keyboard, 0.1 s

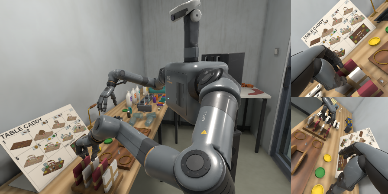R -260 310 919, 0 100 0, -51 0 -86, 96, tips 17 -12 122, 29 106 124, 6 107 125, -18 107 121. L -272 404 542, -16 98 6, 89 17 -42, 24, tips 17 -26 124, 25 -67 124, 6 -67 124, -13 -40 67. Base. Camera 545, -2 27 96, 100 6 0

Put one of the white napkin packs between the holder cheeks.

L> d2 f5 s2
